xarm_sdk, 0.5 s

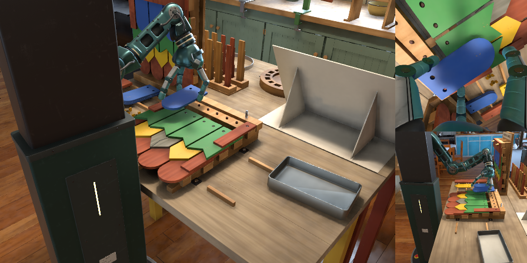R 55 -419 121, -3 20 -98, 80 59 10, 112, tips 0 -57 152, 80 46 149, -39 22 152. Base. Camera -799 214 633, 66 -54 -53, -63 -78 1
arm.set_servo_cartesian([55.4, -419.3, 121.2, 174.1, -10.1, 127.6])
arm.set_gripper_position(646)
arm.move_thumb(0.0, -56.5, 152.4)
arm.move_index(79.6, 45.9, 149.2)
arm.move_middle(-39.0, 22.5, 151.9)
base.move(0.0, 0.0, 0.0)

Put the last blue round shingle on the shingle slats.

arm.set_servo_cartesian([87.2, -416.1, 122.0, 174.4, -10.5, 132.7])
arm.set_gripper_position(561)
arm.move_thumb(0.0, -49.9, 152.1)
arm.move_index(80.3, 45.8, 149.2)
arm.move_middle(-30.0, 17.7, 150.5)
